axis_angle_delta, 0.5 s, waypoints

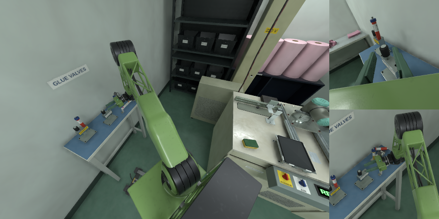R 861 82 172, 8 98 -16, 100 -8 0, 43. Base. Camera 1 143 877, 52 -45 -73, -65 -76 0

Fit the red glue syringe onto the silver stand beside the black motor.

position: 4.4 -10.0 0.3; rotation: -0.99 0.16 -0.05 23.8
base: 0.0 0.0 0.0
